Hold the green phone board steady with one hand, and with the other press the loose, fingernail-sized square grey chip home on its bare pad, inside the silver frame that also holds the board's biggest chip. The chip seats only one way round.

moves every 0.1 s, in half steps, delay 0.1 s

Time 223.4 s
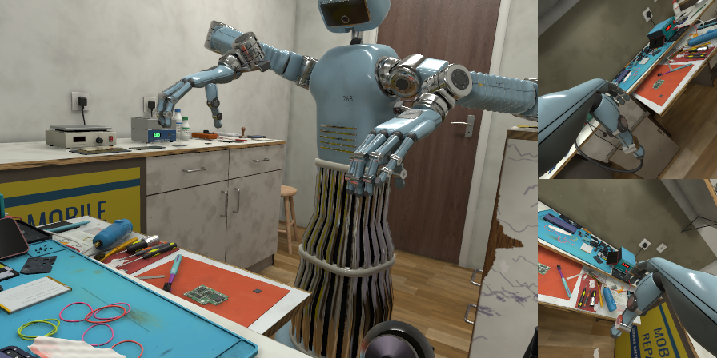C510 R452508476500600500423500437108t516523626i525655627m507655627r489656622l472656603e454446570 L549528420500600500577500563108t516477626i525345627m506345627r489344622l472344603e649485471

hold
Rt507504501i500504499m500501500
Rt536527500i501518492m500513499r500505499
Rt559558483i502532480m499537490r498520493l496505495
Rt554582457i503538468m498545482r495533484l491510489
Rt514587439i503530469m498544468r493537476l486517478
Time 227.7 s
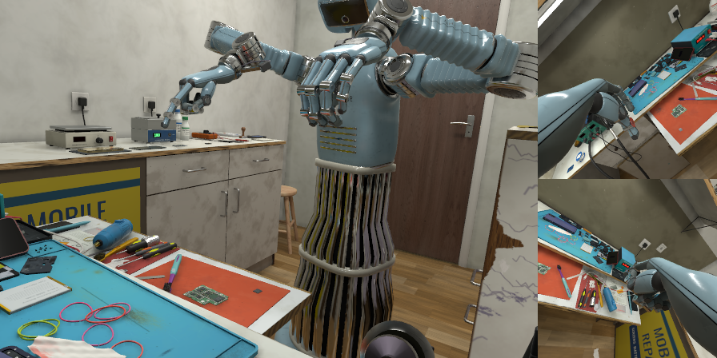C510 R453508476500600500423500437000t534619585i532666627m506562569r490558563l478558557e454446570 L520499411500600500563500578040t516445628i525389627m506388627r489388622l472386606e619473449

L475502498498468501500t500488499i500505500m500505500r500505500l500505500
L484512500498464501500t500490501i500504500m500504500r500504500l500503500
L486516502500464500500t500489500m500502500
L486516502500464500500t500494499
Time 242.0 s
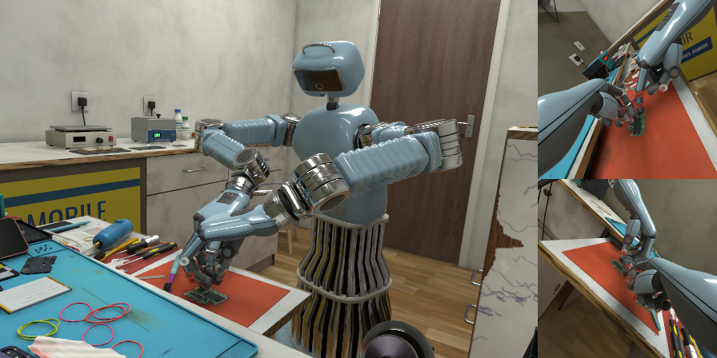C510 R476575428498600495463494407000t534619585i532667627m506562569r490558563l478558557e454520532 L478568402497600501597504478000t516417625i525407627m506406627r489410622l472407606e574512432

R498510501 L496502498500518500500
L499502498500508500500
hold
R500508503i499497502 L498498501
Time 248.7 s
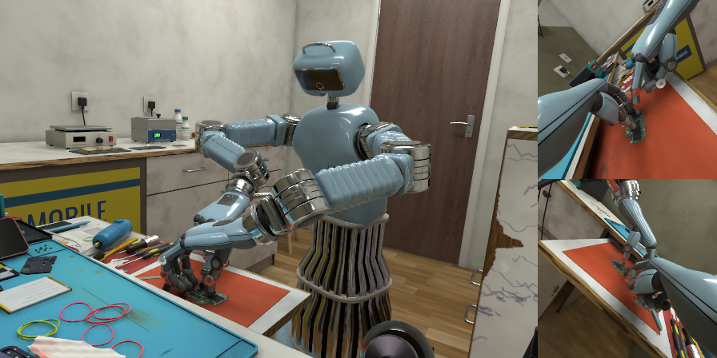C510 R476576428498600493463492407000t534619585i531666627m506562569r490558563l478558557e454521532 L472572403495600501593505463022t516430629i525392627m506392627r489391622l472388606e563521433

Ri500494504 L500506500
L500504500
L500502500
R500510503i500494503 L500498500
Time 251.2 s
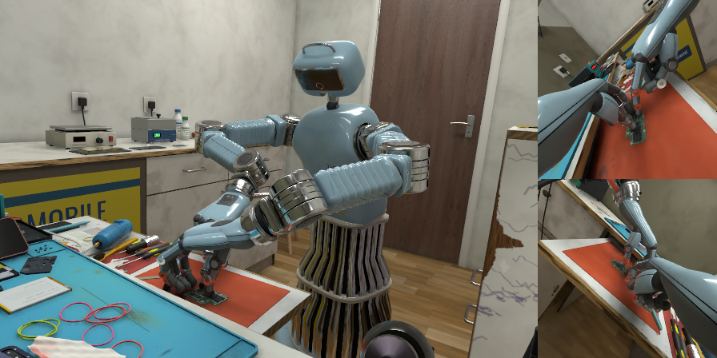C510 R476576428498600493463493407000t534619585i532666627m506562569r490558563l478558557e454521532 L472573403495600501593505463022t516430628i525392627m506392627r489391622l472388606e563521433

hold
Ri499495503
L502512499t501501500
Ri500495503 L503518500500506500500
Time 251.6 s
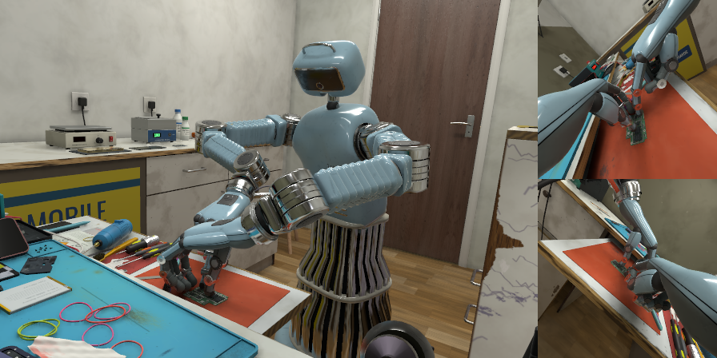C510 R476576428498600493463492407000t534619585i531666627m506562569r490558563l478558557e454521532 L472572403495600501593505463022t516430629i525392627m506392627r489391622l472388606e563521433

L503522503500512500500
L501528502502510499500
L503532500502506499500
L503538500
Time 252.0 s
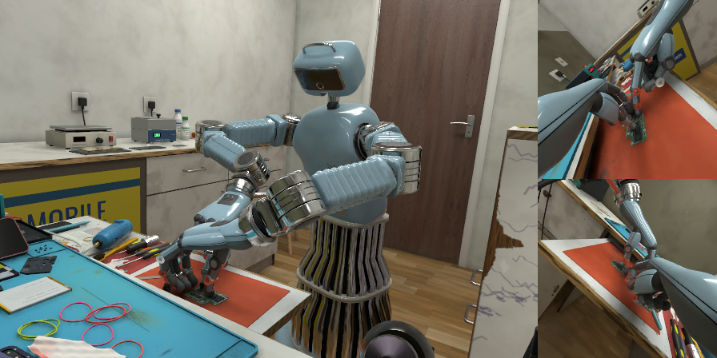C510 R476576428497600493463493407000t534619585i532666627m506562569r490558563l478558557e454521532 L472573403495600502591505458021t516430628i525392627m506392627r489391622l472388606e559522433

L503544500t500502501
R499510498 L503546500
Ri500496503 L503548500
Lt500502500
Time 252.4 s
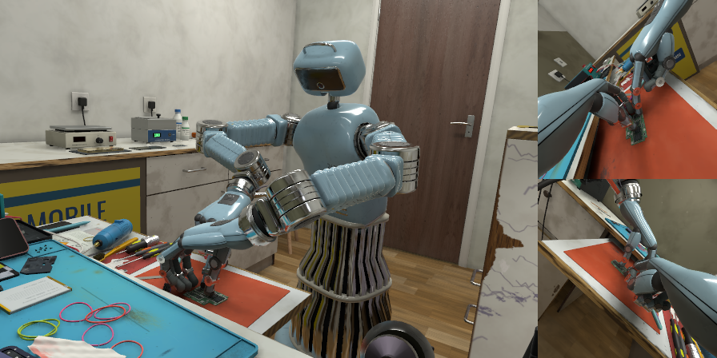C510 R477576428497600493463493407000t534619585i532666628m506562569r490558563l478558557e454521532 L472573403495600501590505458021t516430629i525392627m506392627r489391622l472388606e558522434

hold
hold
hold
Lt500503501
L504544499
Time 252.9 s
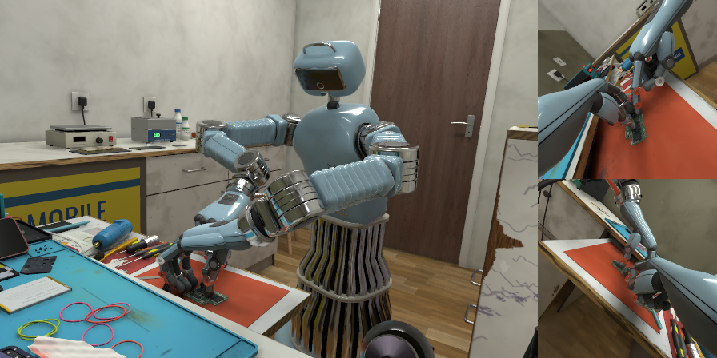C510 R477576428497600493463492407000t534619585i532666628m506562569r490558563l478558557e454522532 L472573403496600501590505458021t516429628i525392627m506392627r489391622l472388606e558522434

Ri499497502 L504538499
L502530499
Ri499497501 L502520499
R497508500i500497501 L503508500
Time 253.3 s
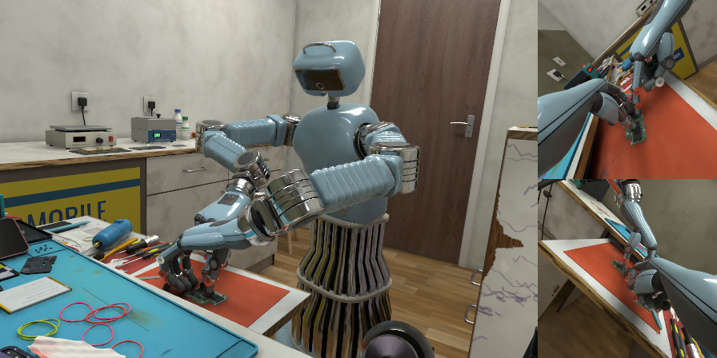C510 R477576428498600493463492407000t534619585i532667627m506562569r490558563l478558557e454522532 L472573403496600501590504457022t516430628i525392627m506392627r489391622l472388606e558522433

R497502503i500496502 L503498500
R497492503 L501486502t500506499i500494500m500494500r500494500l500494500
R498482501 L500474500t501507498i500491500m500491500r500491500l500491500
R501470502 L504466499t501504498i500492500
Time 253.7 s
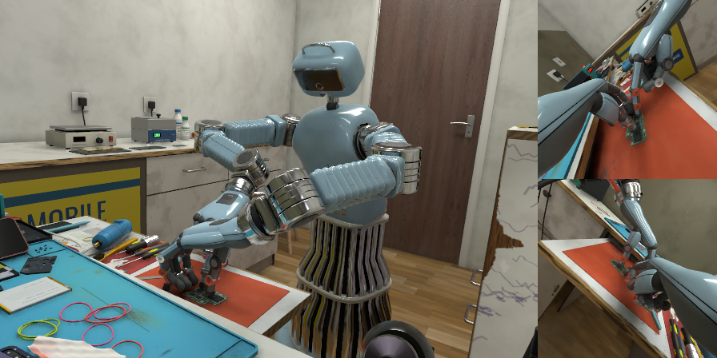C510 R476575428498600494463493407000t534619585i532665628m506562569r490558563l478558557e454521532 L472572403496600502590505457025t516432629i525391627m506391627r489390622l472387606e559522433

R504458507i500502499 L510460497
R506454513i500503498 L516454494t500501499
R508452522 L522456492
R510458528 L522464489
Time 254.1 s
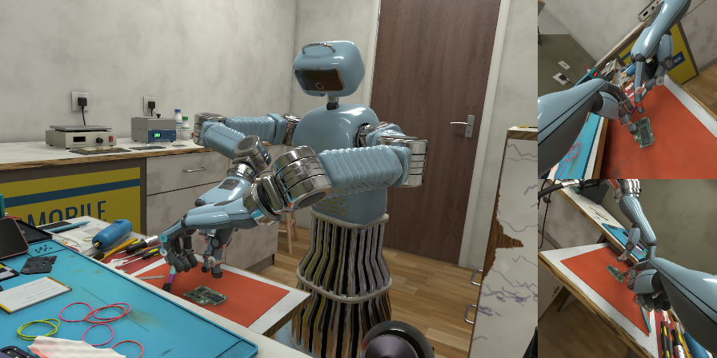C510 R477566429498600495463494407000t534619585i532665628m506562569r490558563l478558557e453515533 L474563402495600502590505457038t517437627i525383627m506383627r489382622l472380606e561518433

R508472522 L516478491
R505486512 L510490497
hold
hold
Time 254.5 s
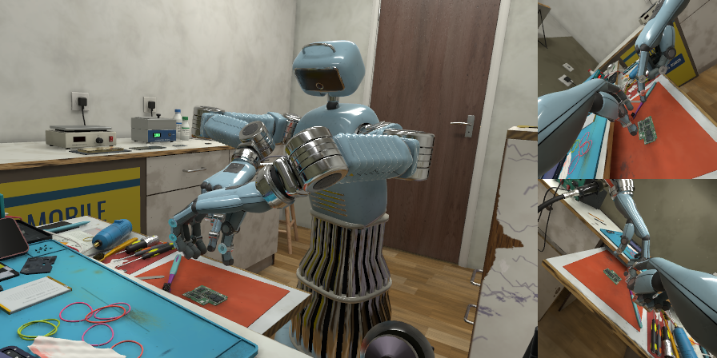C510 R479560434498600495463494407000t534619585i532666627m506562569r490558563l478558557e451511535 L478557401495600502590505457039t516439627i525383627m506383627r489382622l472380606e563515432

hold
hold
hold
hold
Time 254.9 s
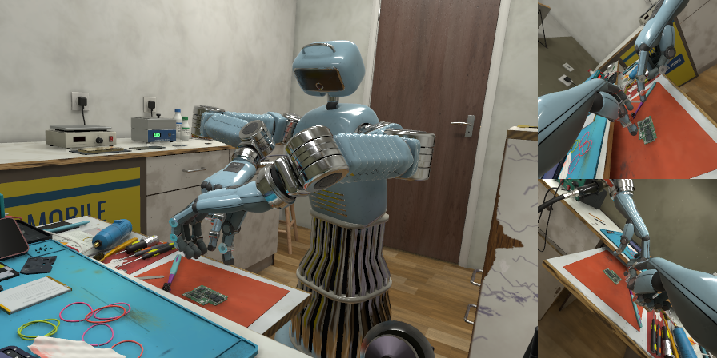C510 R479560434498600495463495407000t534619585i532666627m506562569r490558563l478558557e451510535 L478557401495600502590505457039t516439627i525383627m506383627r489382622l472380606e563515432

hold
hold
hold
hold
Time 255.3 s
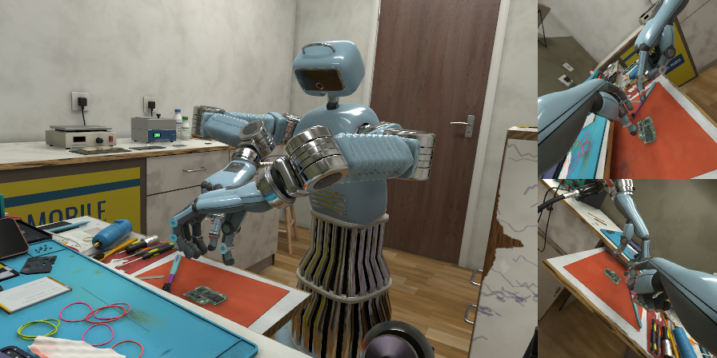C510 R479560434498600495463495407000t534619585i532666627m506562569r490558563l478558557e451510535 L478557401495600502590505457039t516439627i525383627m506383627r489382622l472380606e563515432

done
